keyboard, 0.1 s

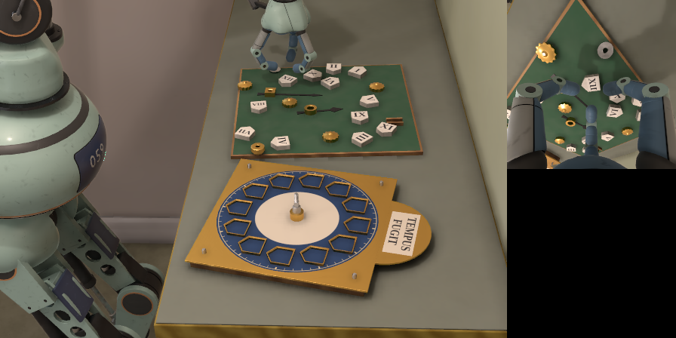R 27 736 1395, -1 100 0, 97 1 24, 38, tips 0 -27 133, 23 13 132, -23 14 133. Base. Camera 781, -3 57 82, 100 5 0

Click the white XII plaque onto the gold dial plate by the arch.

> f5 x1
